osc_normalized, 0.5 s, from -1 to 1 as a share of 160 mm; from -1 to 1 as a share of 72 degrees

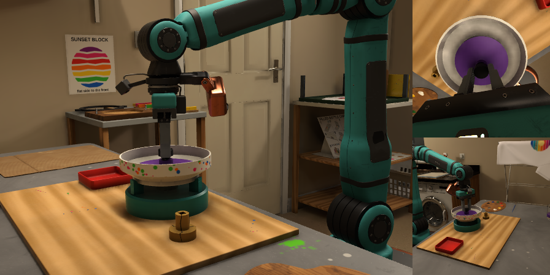R 532 -297 134, 0 0 -100, -78 -63 0, 31. Camera 1222 253 316, -83 -54 -18, -54 84 -2

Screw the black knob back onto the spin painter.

[0.000, -0.001, -0.003, -0.001, 0.002, -0.814, 0.54]
